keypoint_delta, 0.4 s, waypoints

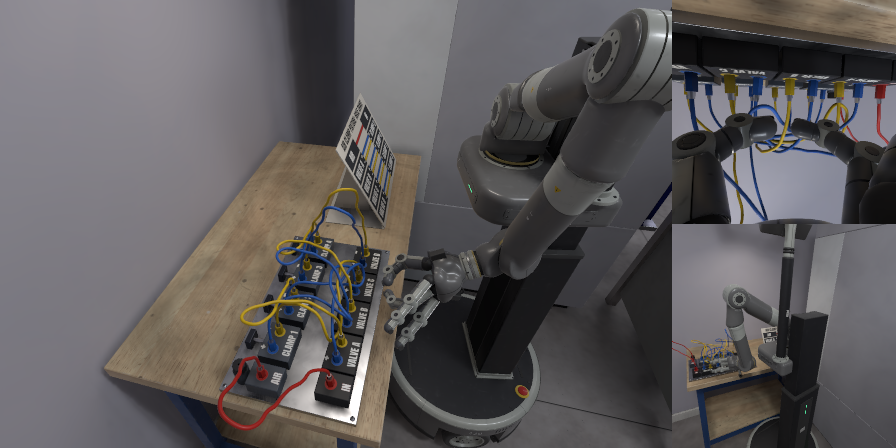R 96 639 516, -91 40 2, -3 -2 -100, 14, tips 0 -20 158, 30 125 157, 0 17 160, -30 125 157. Base. Camera 747, -1 65 76, 100 2 0

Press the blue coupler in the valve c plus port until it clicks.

R522509510502488527492484528t500500500i500500500m500500500r500500499 B500500500
